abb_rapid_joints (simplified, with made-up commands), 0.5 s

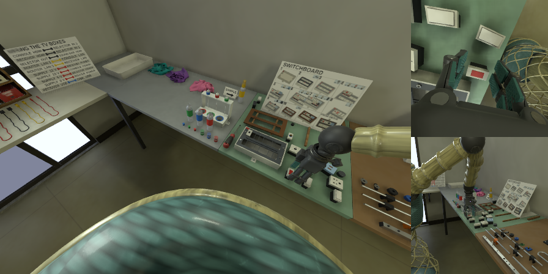R joints 144 51 22 139 -83 -53 -9, 487 -270 49, 0 1 -100, -97 25 0, 55. Torso joints 579. Base. Camera 123 23 602, 60 20 -77, 31 -95 0
MoveAbsJ [143.6,50.7,22.2,139.1,-83.2,-53.4,-8.5], v10, fine, tool0;
g_MoveTo 55.5;
Set_torso [579.1];
Set_base [0.0,0.0,0.0];

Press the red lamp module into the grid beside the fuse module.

MoveAbsJ [143.1,50.5,22.1,139.0,-83.7,-53.0,-8.3], v10, fine, tool0;
g_MoveTo 15.5;
